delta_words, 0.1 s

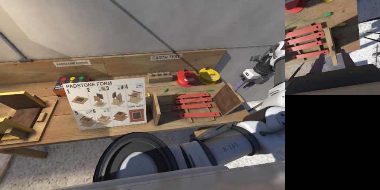R 557 439 382, 0 100 2, 100 0 8, 52. Base. Camera 648, 0 80 60, 100 0 0

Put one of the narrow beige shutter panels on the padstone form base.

R left 2 down 17 away 1 B500500500
